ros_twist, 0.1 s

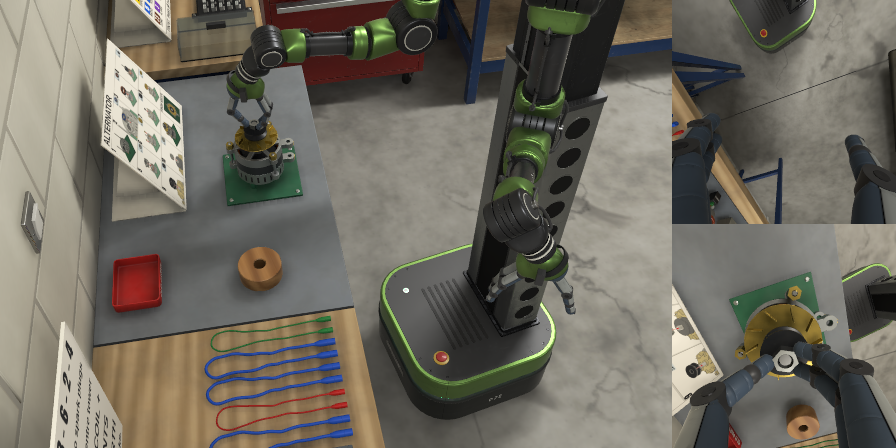R 541 -276 195, -4 1 -100, -92 39 4, 18, tips 0 -19 145, 12 18 147, -12 15 147. L 199 481 257, 0 0 -100, -81 59 0, 126, tips 0 75 145, 12 -74 147, -12 -74 147. Base. Camera 798 1129 1439, -20 -62 -76, -94 34 -3

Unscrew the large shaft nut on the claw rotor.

right_twist: {linear: {x: -0.005, y: 0.003, z: 0.003}, angular: {x: 0.03, y: -0.01, z: -1.60}}
right_gripper: {position: 0.024}
right_thumb: {thumb_x: 0.000, thumb_y: -0.017, thumb_z: 0.001}
right_index: {index_x: 0.000, index_y: 0.018, index_z: 0.001}
right_middle: {middle_x: 0.000, middle_y: 0.022, middle_z: 0.001}
left_twist: {linear: {x: 0.000, y: 0.000, z: 0.000}, angular: {x: 0.00, y: 0.00, z: 0.00}}
left_gripper: {position: 0.126}
left_thumb: {thumb_x: 0.000, thumb_y: 0.000, thumb_z: 0.000}
left_index: {index_x: 0.000, index_y: 0.000, index_z: 0.000}
left_middle: {middle_x: 0.000, middle_y: 0.000, middle_z: 0.000}
cmd_vel: {linear: {x: 0.000, y: 0.000}, angular: {z: 0.00}}
